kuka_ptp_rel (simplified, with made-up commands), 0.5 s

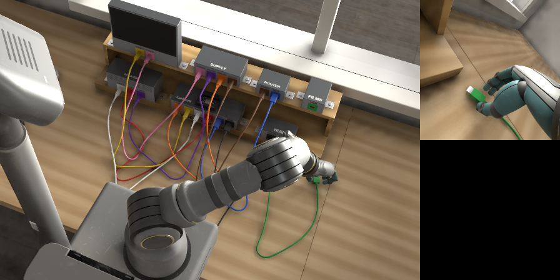R joints 58 56 34 104 -115 39 130, 472 -271 802, 10 4 -99, 38 -92 0, 25, tips 13 21 104, 20 58 105, 5 59 105. Torso joints 581. Base. Camera -395 -268 2160, 53 19 -83, 39 -92 4

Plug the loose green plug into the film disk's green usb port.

PTP_REL {A1 -0.29, A2 0.87, A3 -0.34, A4 -0.51, A5 -0.77, A6 0.06, A7 0.59}
GRIP(16.8)
SET_thumb({thumb_x 0.0, thumb_y 5.1, thumb_z 0.0})
SET_index({index_x 0.0, index_y -4.2, index_z 0.0})
SET_middle({middle_x 0.0, middle_y -4.4, middle_z 0.8})
